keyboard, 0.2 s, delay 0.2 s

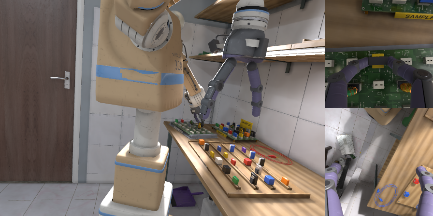R 147 65 383, 0 100 0, 86 0 51, 126, tips 0 -74 146, 0 74 147. L 314 349 1376, 48 85 21, 39 1 -92, 25, tips 0 20 145, 0 -22 146. Base. Camera 1204, 2 19 98, 99 -11 0

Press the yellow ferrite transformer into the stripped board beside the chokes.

L> d1 x15 thumb 0 -4 -3 index 0 2 -2
